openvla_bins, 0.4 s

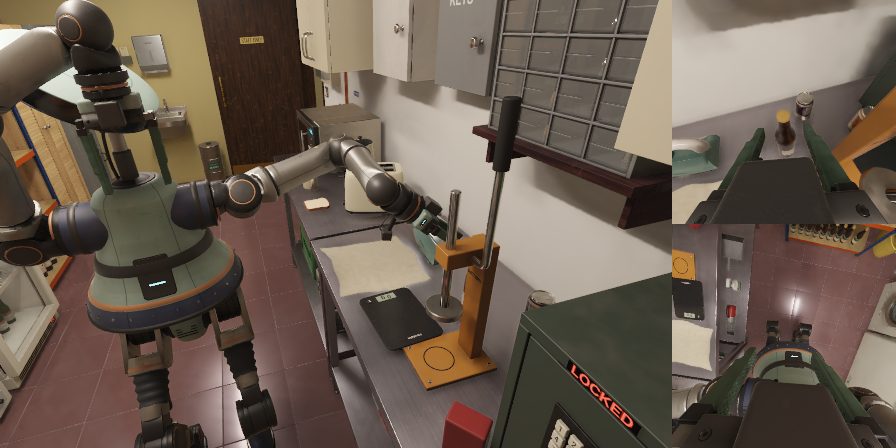R -332 -71 623, 6 88 48, -93 22 -28, 80. L 283 41 840, 82 49 29, 4 46 -89, 56. Camera 668, -6 -88 -48

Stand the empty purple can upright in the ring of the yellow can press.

128 128 128 128 128 128 255 143 140 135 128 128 128 179
